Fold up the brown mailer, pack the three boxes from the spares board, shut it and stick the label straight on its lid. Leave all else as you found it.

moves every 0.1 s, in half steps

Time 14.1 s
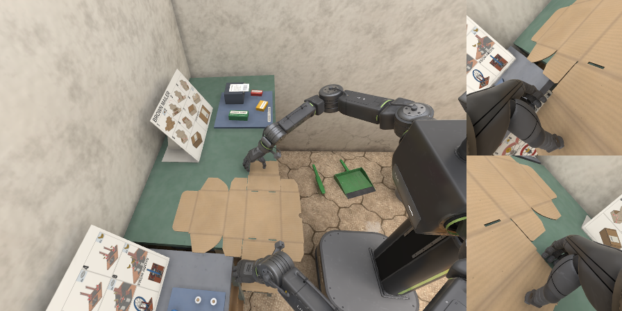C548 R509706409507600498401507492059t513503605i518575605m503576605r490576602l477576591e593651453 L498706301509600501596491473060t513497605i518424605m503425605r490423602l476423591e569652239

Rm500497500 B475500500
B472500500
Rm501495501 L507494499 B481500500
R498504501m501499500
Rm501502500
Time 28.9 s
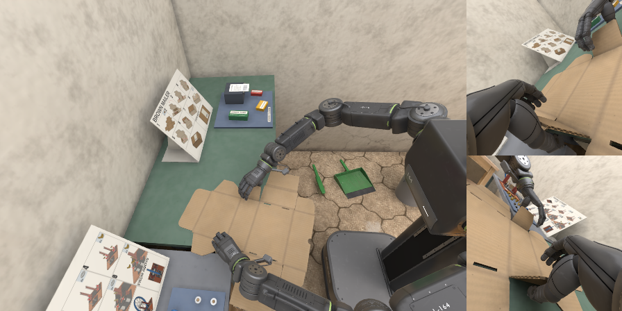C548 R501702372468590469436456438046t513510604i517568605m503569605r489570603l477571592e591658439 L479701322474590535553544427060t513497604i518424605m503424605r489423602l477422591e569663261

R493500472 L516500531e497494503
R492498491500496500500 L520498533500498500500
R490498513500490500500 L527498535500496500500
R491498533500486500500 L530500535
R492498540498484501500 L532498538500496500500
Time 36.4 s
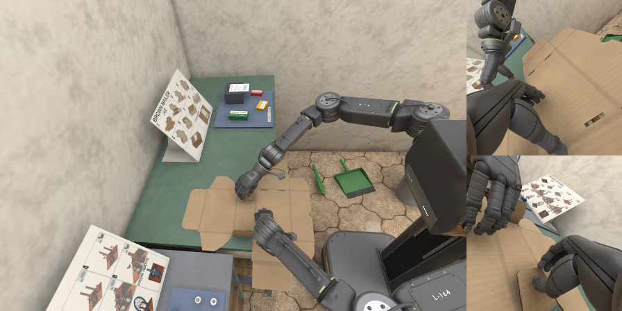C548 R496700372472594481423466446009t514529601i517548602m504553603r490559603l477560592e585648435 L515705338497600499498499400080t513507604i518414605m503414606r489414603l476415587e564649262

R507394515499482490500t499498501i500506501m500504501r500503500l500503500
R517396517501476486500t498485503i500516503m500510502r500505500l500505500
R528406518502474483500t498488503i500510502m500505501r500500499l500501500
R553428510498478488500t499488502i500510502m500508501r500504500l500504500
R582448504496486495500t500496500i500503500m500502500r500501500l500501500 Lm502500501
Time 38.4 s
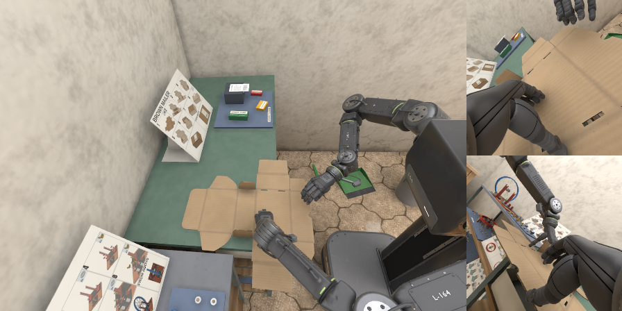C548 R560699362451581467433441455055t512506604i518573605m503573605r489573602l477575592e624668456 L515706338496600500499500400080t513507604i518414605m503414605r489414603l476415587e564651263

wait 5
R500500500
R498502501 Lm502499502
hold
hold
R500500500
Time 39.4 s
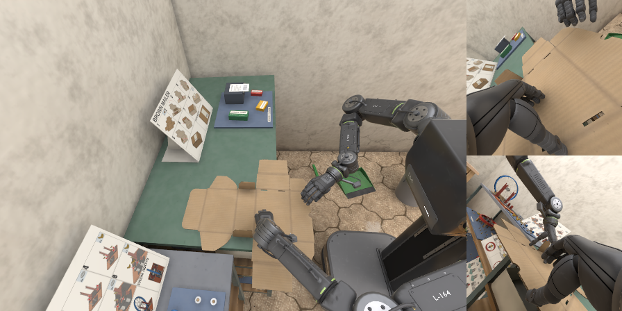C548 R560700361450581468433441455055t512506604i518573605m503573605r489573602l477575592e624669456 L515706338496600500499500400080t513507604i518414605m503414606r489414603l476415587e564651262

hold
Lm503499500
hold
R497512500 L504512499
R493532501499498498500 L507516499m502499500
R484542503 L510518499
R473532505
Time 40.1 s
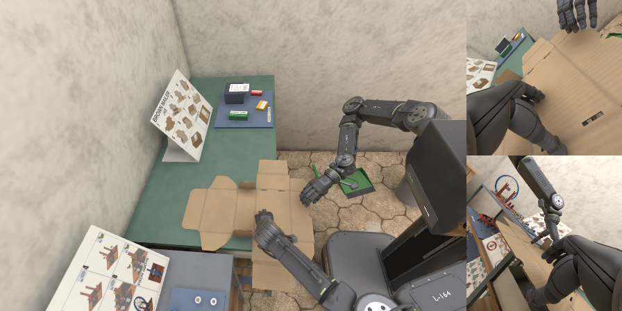C548 R558704362451581467433441455055t512506604i518573605m503573605r489573602l477575592e625671455 L515706338496600501499501400080t512507604i518414605m503414604r489414603l476415587e564651262

R468506506
R470476504502500499500 L507516499t501500500
R471450503502502496500 Lm503500502
R469434503505502491500 Lt501500500
R456428503506506482500
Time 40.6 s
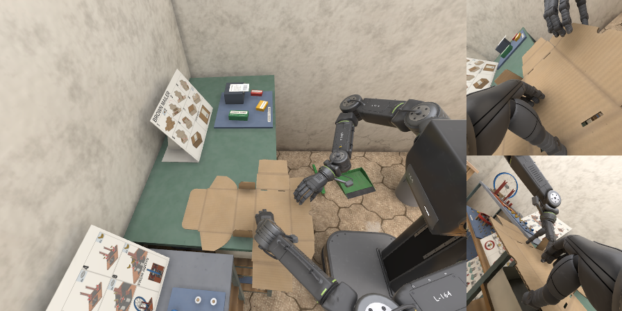C548 R553700362453582468431443455060t516501604i518573605m503573605r489573602l477575592e621668455 L515706338496600501499501400080t512507604i517414605m502414604r489414603l476415587e564651262

R441430505508512472500t496506500e422432494 Lm504500502
R427438506506516466500t495508500e416432484 Lt502500500
R414452509505520462500t494510500 Lm505500502
R407466513498522460500t494510500
R403482516492522460500t495510500 Lm505500502
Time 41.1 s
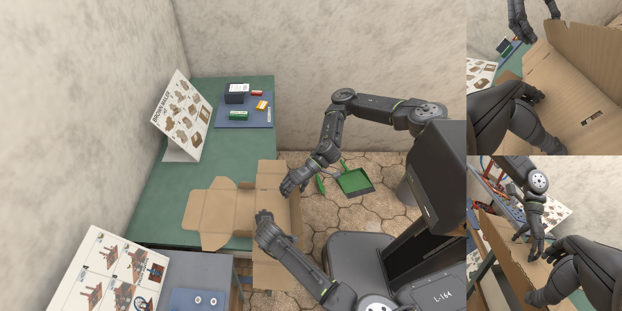C548 R539690364470592474415462463057t513503604i518573605m503573605r489573602l477575592e606657453 L515706338496600502499502400080t512507604i518414605m502414605r489414603l476415587e564651262

R403500516488520463500 Li500501500
R405516517484520469500t496509500 Lm506501502
R412534516488518479500
R424548512494514487500
R441556508505510496500t498505500e473520468 Lt502500500i500499500
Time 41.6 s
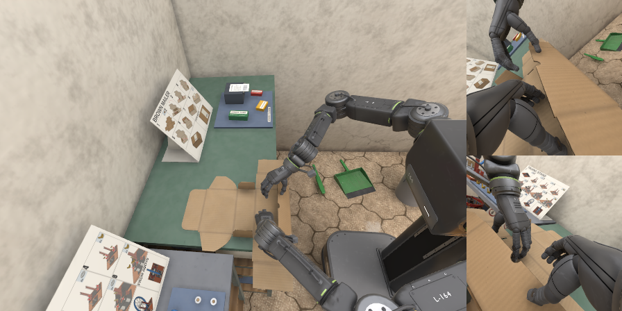C548 R523694367484594470406476476054t512507604i518573605m503573605r489573602l477575592e598655447 L515706338496600502499502400080t513507604i518415605m503414605r489414603l476415587e564651262

R459560503513508503500e476522468
R474556503515506506500e481518474
R482554500512504505500t495509501e489522481 Lt501500499m505502502
Rt493510501
Rt492512501 Lm505503501
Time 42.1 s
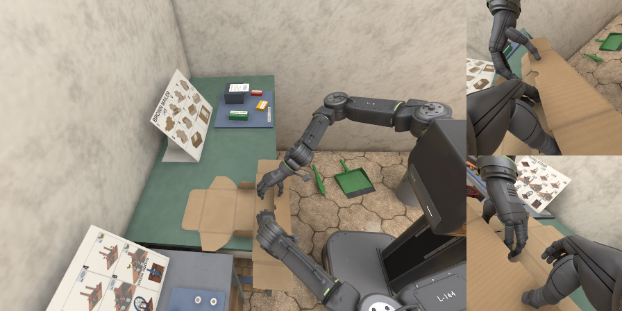C548 R520697367484596477405479476060t517500604i518573605m503573605r489573602l477575592e594655443 L516706338495600501499501400081t514507603i518414605m504412606r489414603l476415587e564652262

Rt491513501 Lt499500501m504504501
Rt490516501
Rt490518500 Lt499500501m504505502
Rt489520500 Lt499500500m504506502
Rt488521499 Lm503506502
R490540503t488522499 Lt499498500m502503501
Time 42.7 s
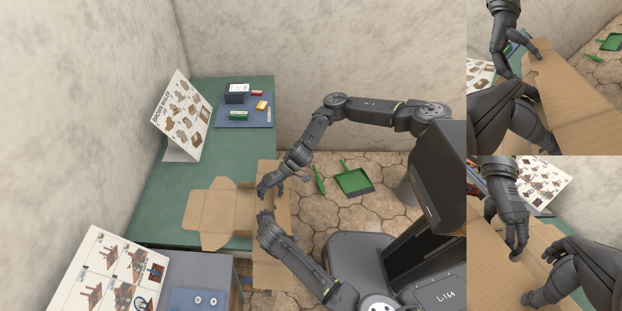C548 R520697367485596477405480477061t516499604i518573605m503573605r489573602l477575592e593654443 L516706338495600501499501400081t513507604i518414605m504412605r489414603l476415587e564652262

Rt487523499 L497518500t499490502i500504501m500503500
Rt487524498 Lt500483503i500508502m500505501
R502524509495496509500t487525498 Lt500485503
R526494515488486507500t487526498 L496518501496502498500t500490502i500504501m501505501
R550464523483478504500t487526497 Lt501494501
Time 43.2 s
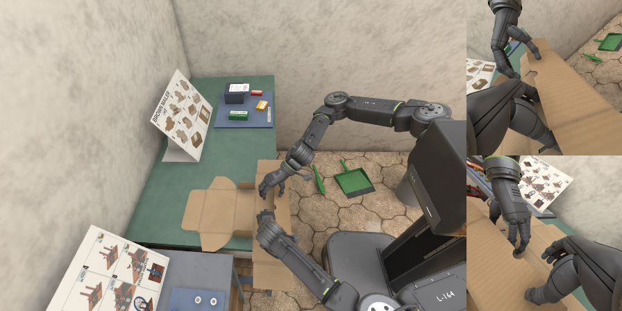C548 R523697368486596475406479474050t513510605i518573605m503573605r489573602l477575592e595654444 L516706338496600501499500400074t513501606i517418606m502412605r489414603l476415587e564651263

R570434528477474501500t487522497 Lt500492501i500504501
R590422536474480493500t491512497
R604432546473494486500t497502499 Lt498493501i499502500
R611450558474508478500t499496500 Lt498494501m500503501
R612464565474516469500t503488502i500503500m500502500r500503500l500503499
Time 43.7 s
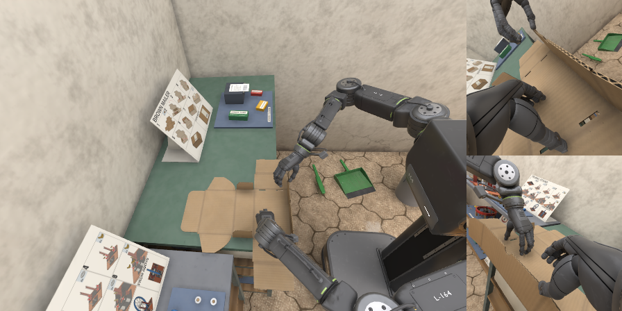C548 R540685375494591459406481472037t502523602i518573605m503573605r489573602l477575592e610647457 L516706339496600500498500400075t515502606i518418606m503413605r489414603l476415587e564651262

R597476557478518471500t508482503 Lt498496501i500501500
R566486539t509482502m500502500 L500518497t498498500i500499500m501502501
Rt508488501 Lt498500500
R515498506498502494500t504494500 Lt498501500
Rt502497500 Li500499500m501501501
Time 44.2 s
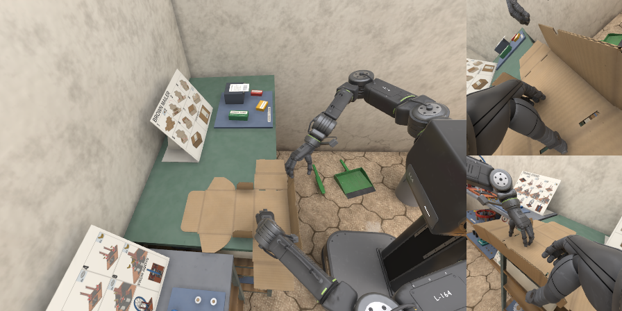C548 R550682381500588452403489480059t512504605i518575605m503575605r489576602l477577591e623644464 L516706339496600501498501400076t514503606i518417606m503413605r489414603l476415587e564651262

Lt498501500
Lm500501501
R510506515493502495500 Lt498497501i500501500m500502501
R529518544483508486500 Lt498494501i500502500m500503501
R542532569472512479500 Lt498493501
R547544581468516477500 Lt498495501
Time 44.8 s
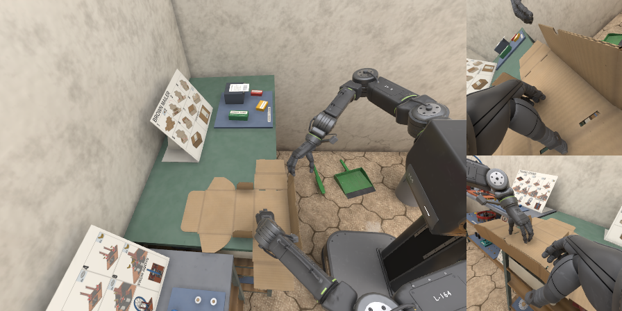C548 R553684384502585448402492482060t513503605i518575605m503575605r489576602l477577591e629642465 L516706339496600501498501400076t514503606i518417606m503413605r489414603l476415587e564651262

R534556568473514481500 Lt498497500i500501500m500502501
R512568542481510487500 Lt498499500i500500501
R481566518 Lt499500500i500499500
R451550504e454522489 Lt499500500
R431532495500502497500e439520486 Lt499501500
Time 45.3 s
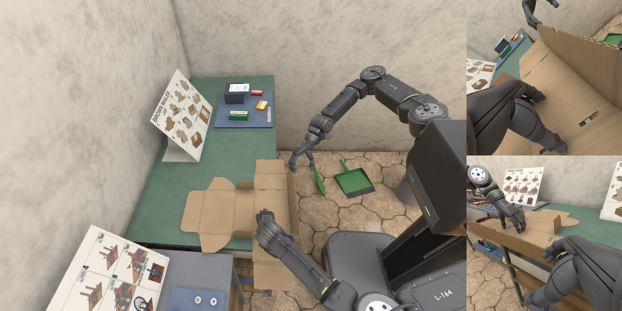C548 R556693394505576435401498490058t513503605i518575605m507572604r489576602l477577591e635643467 L516706339496600501498501400076t514504605i517417606m502413604r489414603l476415587e564651262

R419528487502504496500m497505501 Lm501501501
R419528471502512493500m495503502 Lt499501500
R430512454501526494500m497501501 Lt499501500i500499500
R450502440502538496500
R468498430502548499500m499500500
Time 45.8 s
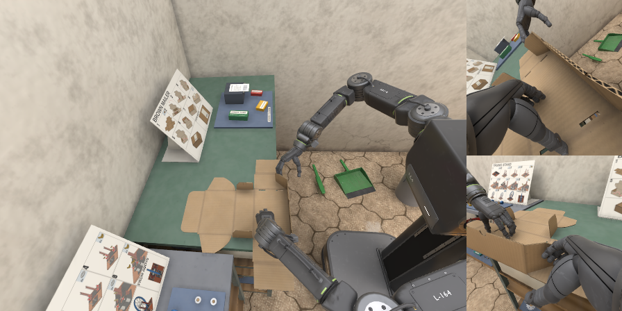C548 R542697390501576436400501500060t513503605i517574605m502577606r489576602l477577591e622647463 L516706339496600501498501400078t514505605i518416606m504413604r489414603l476415587e564651262

R478496427501548502500m501499500
R485494429500542503500i501503500
R489492434498530504500t500504500i501498500m501495500r500496500l500496501
R492494444498514504500t500510500i500494500m500498499
R494496455500500503500t501522498i500487500m500495499r500494500l500495501
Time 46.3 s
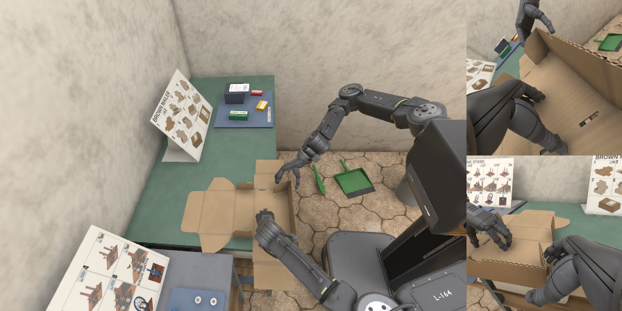C548 R538697377485577437403501524055t513506605i517573605m503573606r489573602l477574592e615656458 L516706339496600501498501400078t514505605i518416606m503413604r489414603l476415587e564651262

R496500467498494501500t501524497i500486499m500495499r500495500l500496500
R499500477500492500500t501512499i500493500m500497500
R500500484500492500500t500492501i501501500m500495500r500496500l499498500
R501500489t500492501i500502500r500496500l499497500
R502500493500494500500m500495500r500496500l500496500
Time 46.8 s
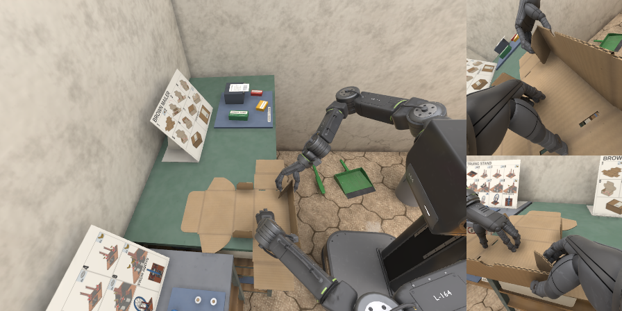C548 R538696373487576437402500520037t513517604i518565605m503567605r489567602l477569592e612657456 L516706339496600501498501400078t514505605i518416606m503413604r489414603l476415587e564651262

R503500495500494500500m500495500r500495500l500496500
R503500497500494500500l500496500
R503502497500494500500m500496500r500495500l500496500
R503502497500494500500m500496500r500496500l500496500
R503502497500494500500t501507499i500496500m500499500l500497500
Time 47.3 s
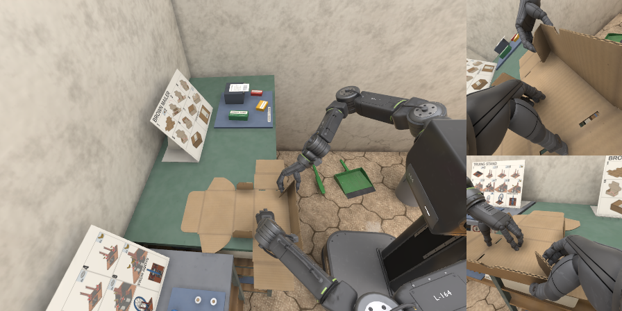C548 R539697372490576436401500516036t512515604i517565605m503561605r489560602l477563592e612657456 L516706339496600501498501400078t514505605i518416606m503413604r489414603l476415587e564651262

R503500497500494500500
R503500497500494500500t501508499i500496500m500500499r500499500l500498500
R503500497500494500500t500507499i500495500m500498500r500498500l500497500
R503500497500494500500t500507499i500494499
Rt500508499i500494499m500497500r500498500
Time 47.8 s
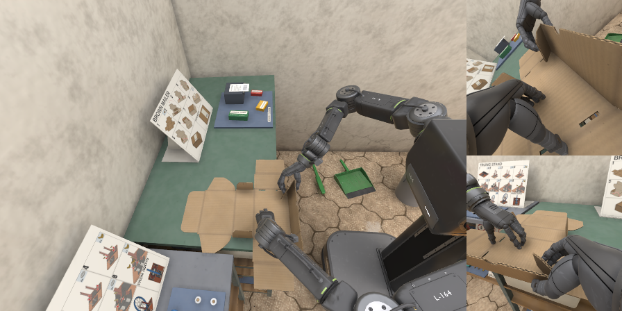C548 R540697372492576436401500512026t513522604i517561605m503560605r490558602l477559592e613656456 L516706339496600501498501400078t514505605i518416606m503413604r489414603l476415587e564651262

R502500499500494500500t501509499i500493499m500497500r500497500l500498500
R502500499t501509498m500497499l500498500
R503500497500494500500t501510498i500493499m500496500r500497500l500497500
R502502496500494500500t500510497i500493498m500496499r500497500l500496500
Rt500510497i500493498m500496499r500497500
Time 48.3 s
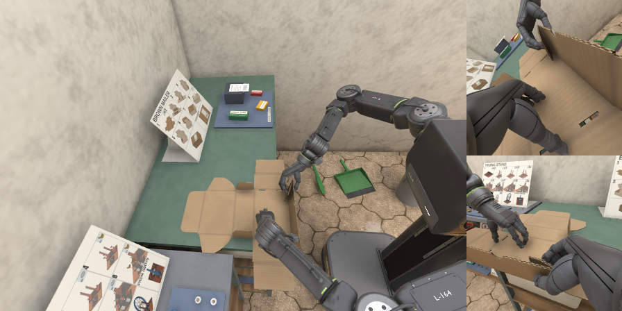C548 R540697372494576436400500509012t513530603i517554604m503555604r490554602l476556592e613656457 L516706339496600501498501400078t514505605i518416606m503413604r489414603l476415587e564651262

R500500497t500510497i500493498m500496499r500497500l500497500
Ri500494499m500496500
Rt501508497i500494499r500498500l501498500
R500500500t501510496i500492498m500496499r500497500l501498500
Rt501513495i500491497m500495498l500497500
Rt501514495i500490497m500494498r500496498
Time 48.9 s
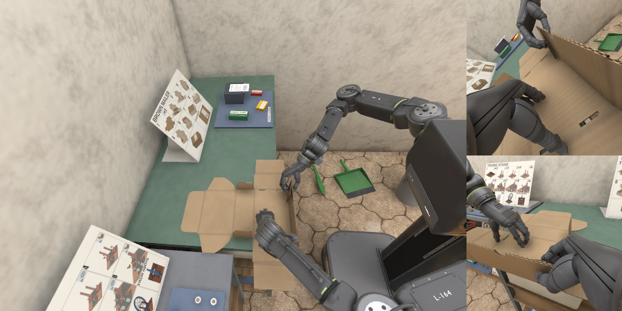C548 R541697372495576436400500508004t513534602i518550604m503551604r489551603l477551592e613656457 L516706339496600501498501400078t514505605i518416606m503413604r489414603l476415587e564651262

Rt502515494i500490497r500495498
Rt502517493i499489497m501493498l500499500
Rt502519491i499488495m501493497r501497499l500498500
R499500498t502520490i499487495m501492497r501496499
R497500500t502521490
Rt501510496i500494498m500496499r500498499
R496498501t500501500i500501500m499500500r499500500l500501500
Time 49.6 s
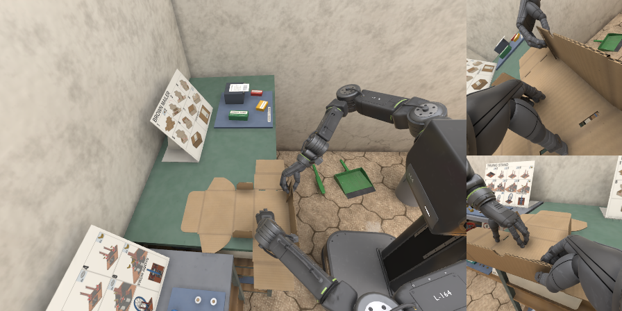C548 R540697372495576436400500507004t513533603i518549604m504550604r490549602l476548592e613655457 L516706339496600501498501400078t514505605i518416606m503413604r489414603l476415587e564651262

R496498501t500499500m500501500r499501500l500502500
R494498502t500501500m500500499r499500500
R494496502t500501499m500500499r500501500
R493496504l500501500
R494492505502498499500t500495499i500506500m500506500r501508500l500507500
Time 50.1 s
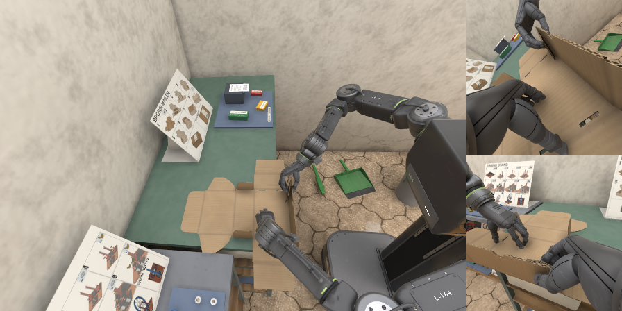C548 R540696372495576436400500508008t513530604i518551604m503551604r489550602l476550592e612655457 L516706339496600501498501400078t514505605i518416606m503413604r489414603l476415587e564651262

R494486508503498500500t500493500i500508501m500506501l500508500
R494466515507496499500t500491500i500509500m500507501r500508500l500510500
R493440526511494501500t500491501i500508500m500504501r500504500l500505500
R495422541516492500500t500489501i500510500m500506501r500506500l501507500e507438518
R498418554516490500500i500506500r500503500l501503500
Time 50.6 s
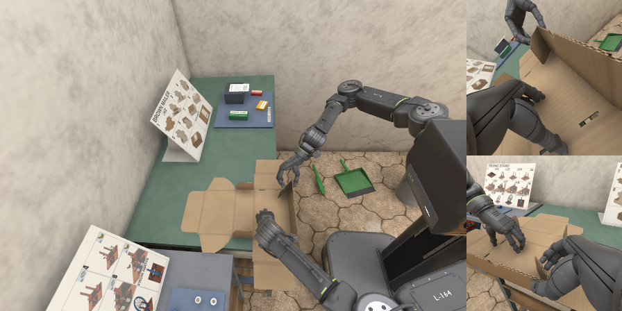C548 R539691375496579438400500505029t513519604i518562605m503558605r489559602l476560592e613650458 L516706339496600501498501400078t514505605i518416606m503413604r489414603l476415587e564651262

R502438571511488501500t500489499i500504500m500507500r500506500l500507500
R506466589505486503500t500499500i500498500m500504500r500503500l500504500
R511490603500486503500t500497500i500502500m500507500r500507500l500507500
R513504609498486504500t500501501i500501501m500504500r500504500
R514510613498486504500t500495500i500506500m500507500r500508500l500507500
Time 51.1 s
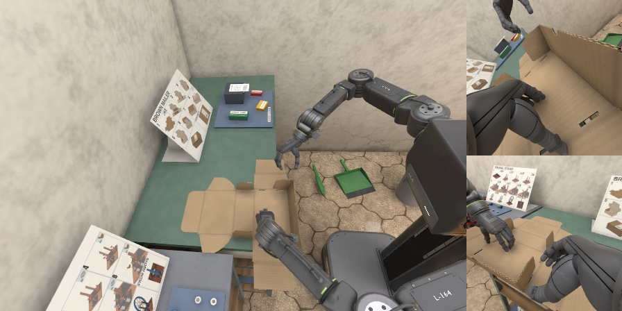C548 R540682392501582443400498496045t513510604i518568605m503568605r489568602l477570592e623642464 L516706339496600501498501400078t514505605i518416606m503413604r489414603l476415587e564651262

R514512613497486505500t500499500i500501500m500502500r500502500l500502500
R515516615497486505500t500495500i500505500m500505500r500505500l500504499
R517522614497484505500t500499500i501500500m500501500r500501500l500503499
R521542613497484505500t500495500i500506500m500505500r500505500l500505499
R527566610498482504500t500497500i500502500m500502500r500501500l500501500
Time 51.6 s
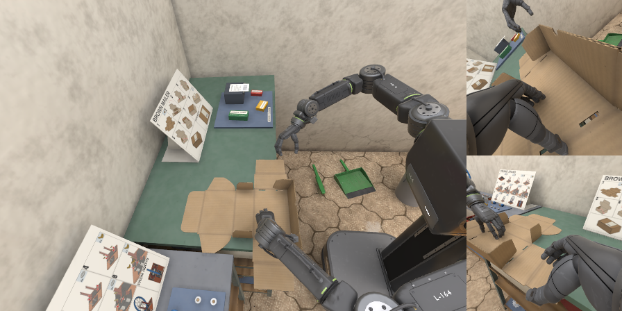C548 R544686414504581441401495487054t513506605i518572605m503572605r489573603l477576591e635641467 L516706339496600501498501400078t514505605i518416606m503413604r489414603l476415587e564651262

R531586609499482506500t500494500i500506500m500506500r500506500l500503499
R534598607499482506500t500494500i500506500m500507500r500507500l500504498
R529584588499486506500m500506500l500505498
R521556556t500497500
hold
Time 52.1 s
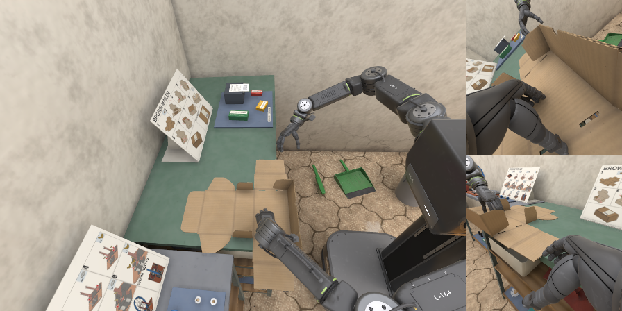C548 R550701433507580440403492477069t512499605i518580606m503580605r489581603l477580590e638643467 L516706339496600501498501400078t514505605i518416606m503413604r489414603l476415587e564651262

R504510507501498502500
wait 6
R497500497
hold
hold
hold
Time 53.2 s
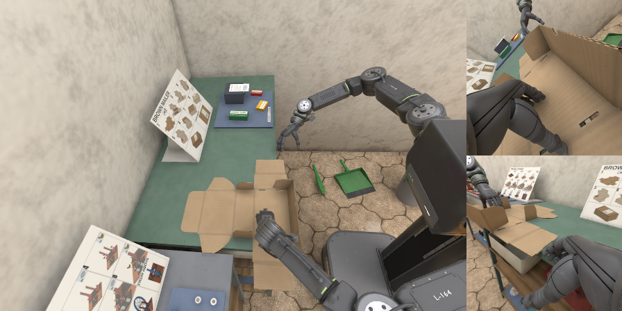C548 R550703434507580441403491476070t512498605i518580606m503581605r489581603l477582589e638644467 L516706339496600501498501400078t514505605i518416606m503413604r489414603l476415587e564651262

R499504496
R498528491
R496554483
R496564470
R494554458e476518494
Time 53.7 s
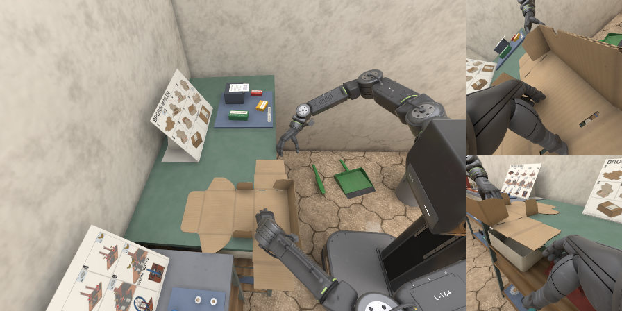C548 R550710431507580441403491476070t512498605i518580606m503581605r489581603l477582589e636646466 L516706339496600501498501400078t514505605i518416606m503413604r489414603l476415587e564651262

R496528449
R496500449
R496474461501498502500
R495452475500496503500
R490432482501486507500
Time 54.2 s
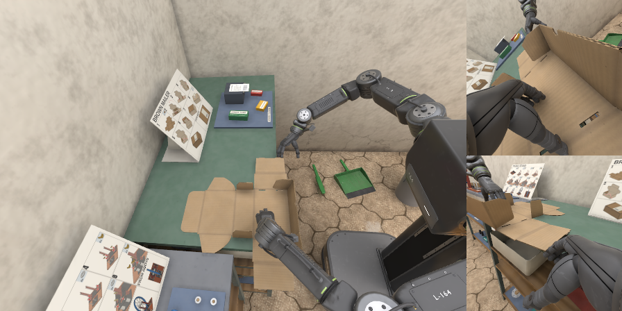C548 R549708425507580441403490476069t512498605i516579606m503581605r489581603l477582589e634646466 L516706339496600501498501400078t514505605i518416606m503414604r489414603l476415587e564651262

R485418482502476514500i502502500
R477412475503468519500
R472410469501464523500i502503499
R464416463499464524500i502503499
R459422454499464527500
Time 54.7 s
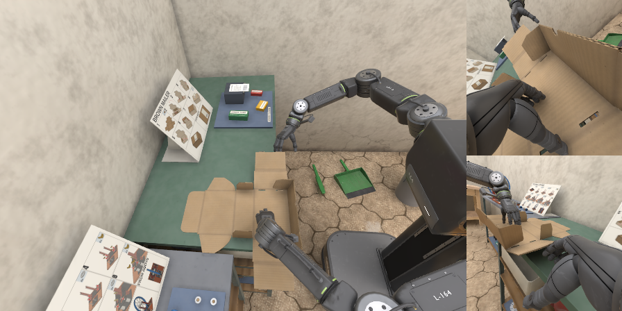C548 R545693420508582443411480459070t512498605i518580605m503581605r489581603l477582589e631645466 L516706339496600501498501400078t514505605i518416606m503413604r489414603l476415587e564651262

R454432445499466530500
R452438439499468533500
R452448430497470534500
R453456425495470535500i500501500e441514476
R455464418494472536500
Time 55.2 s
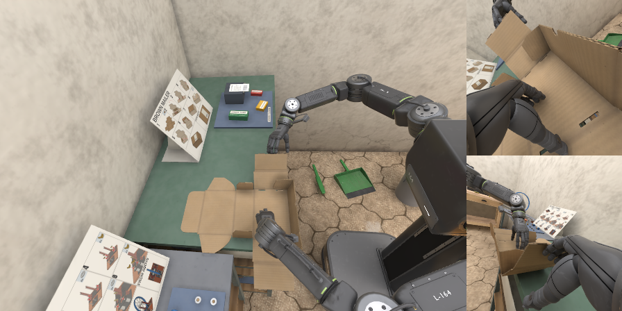C548 R535681408502582443430461440070t512498605i519581605m503581605r489581603l477582589e621647463 L516706339496600501498501400078t514505605i518416606m503413604r489414603l476415587e564651262

R458472415493474535500i499501500
R460480411491476533500
R464486410491478533500
R470498408491480533500
R476510406494482534500
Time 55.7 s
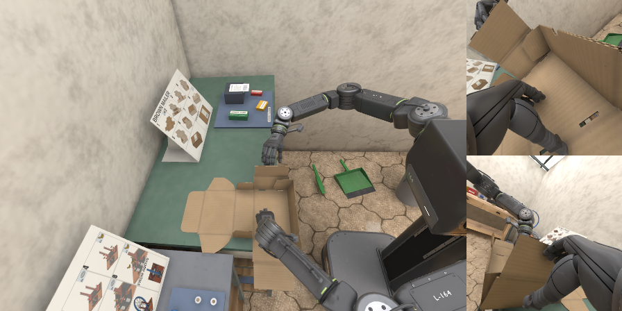C548 R527678391493579439450444433070t512498605i518581605m503581605r489581603l477582589e611652457 L516706339496600501498501400078t514505605i518416606m503413604r489414603l476415587e564651262

R479526413496484532500
R480538420499484533500
R479544437503484529500
R480544451511484525500t500502500i500497500m500498500r500498500l500498501
R480540467517484517500t500505501m500499500r500496500l500497501
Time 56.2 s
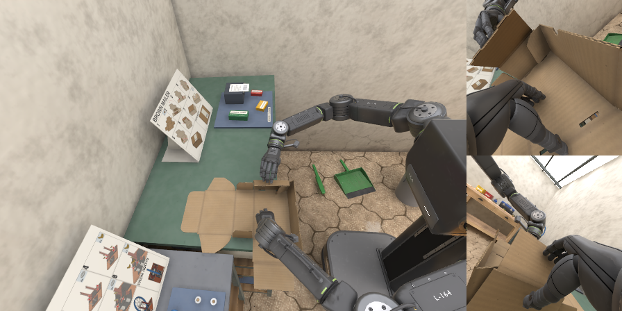C548 R523685379485578439470438428069t513499605i518580605m503580605r489580603l477581589e603661449 L516706339496600501498501400078t514505605i518416606m503413604r489414603l476415587e564651262

R482536479522486513500t501520500i499489501m500495500
R486534486530486508500t502536495i499481500m500490499
R488534492539486504500t502538492i499479499m500488499r500498500l500499501
R491534495545486501500t499489499i500502499m500499500
R490532498548488499500t499473501i501509500
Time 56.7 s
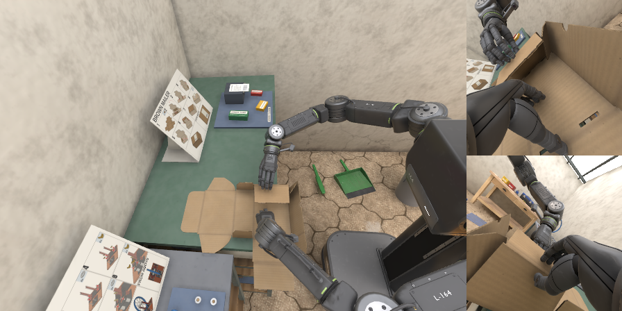C548 R521691377487588455480453414035t513523604i517569605m503572605r489576603l477578591e597659445 L516706339496600501498501400078t514505605i518416606m503413604r489414603l476415587e564651262

R493526501538492499500t499465501i501512499
Rt500487499i501508499m500502500
Rt500499500
Ri500499500
Rt500503501i500497501
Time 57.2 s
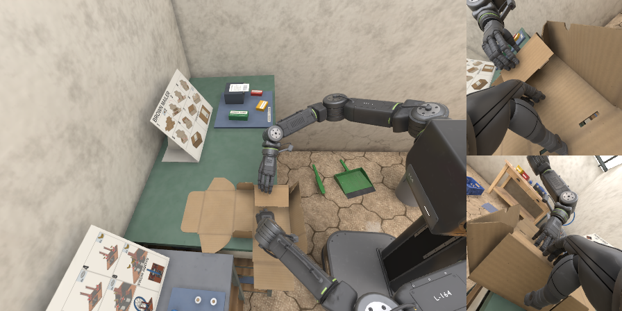C548 R520694378488594467482465408064t513502604i518579605m504578605r489576603l477578591e594655443 L516706339496600501498501400078t514505605i518416606m503413604r489414603l476415587e564651262

Ri500496501m500498501
R499502498502498499500t500503500m500499501r500498500l500498501
R496506495514496498500t500504500i499495500m500498500r500495500l500495501
R496510493527494498500t500507500i499494500
R495514494530494498500t500506500i500494500m500497500r500499500l500496500
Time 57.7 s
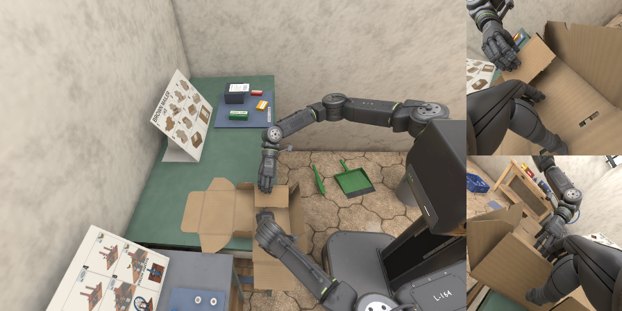C548 R520694377489596474484472405056t513507605i518575605m504576605r489573602l477573592e593654442 L516706339496600501498501400078t514505605i518416606m503413604r489414603l476415587e564651262

R496516498526494497500t500506500i500494500m500496500r500499500l500498500
R495518504519496495500t500505499i500493500m500495500l500497500
R497520505515496496500l500497500
R498520507510498497500t500503500
R498520507507498496500
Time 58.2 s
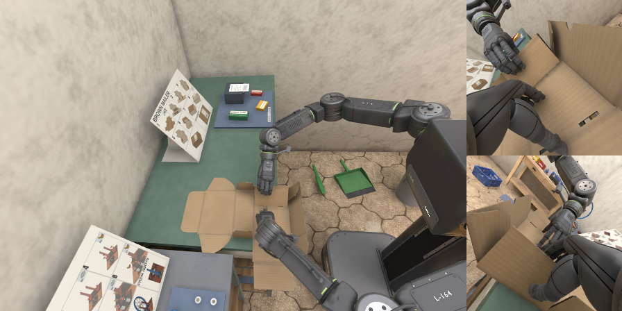C548 R520697378492598484486483402047t513513604i518573605m504574605r489574602l477569592e589652440 L516706339496600501498501400078t514504605i518416606m503413604r489414603l476415587e564651262

R499520508506500498500
R498522510 Lt499500500
Rr500499500 Li500501500
Lt499499500m500502501
Rr500499500 Lt499497500i500502500m501503501
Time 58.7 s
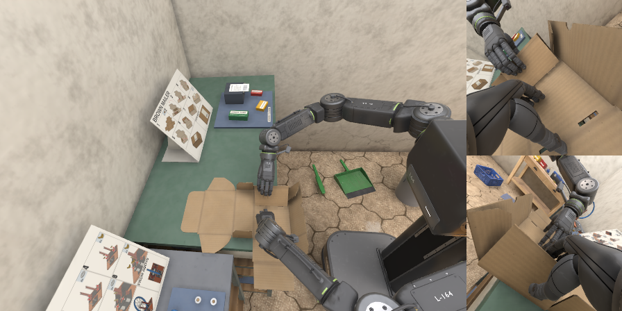C548 R519697378492598485487484402049t513514605i518575605m504576604r489575602l477570592e589652439 L516706338496600500498500400078t513504605i517415605m503412604r489414603l476415587e564651263

R499518508 Lt499498500
Lt499499500
Lt499500500i500501500
Lt499501500
hold
Li500500501m500502501
hold
